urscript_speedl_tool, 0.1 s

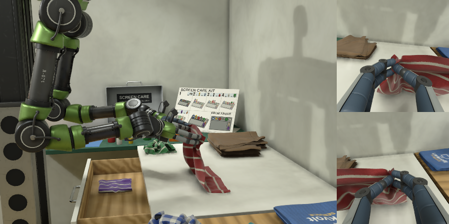R 96 329 1319, 93 35 13, 14 0 -99, 0, tips 0 -7 144, 12 6 147, -12 5 146. L 67 329 1517, 93 34 13, 14 -1 -99, 0, tips 0 8 144, 12 -3 146, -12 -2 145. Base. Camera 1326, 0 17 99, 100 2 0

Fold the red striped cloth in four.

speedl(in_tool([-0.084, 0.000, -0.068, 0.01, -0.15, 0.04]), a=5) # right
rq_move(254) # right
set_thumb([0.000, 0.000, 0.000]) # right
set_index([0.000, 0.000, 0.000]) # right
set_middle([0.000, 0.000, 0.000]) # right
speedl(in_tool([-0.083, -0.002, -0.071, -0.03, -0.12, -0.06]), a=5) # left
rq_move(255) # left
set_thumb([0.000, 0.000, 0.000]) # left
set_index([0.000, 0.000, 0.000]) # left
set_middle([0.000, 0.000, 0.000]) # left
set_base([0.000, 0.000, 0.00])
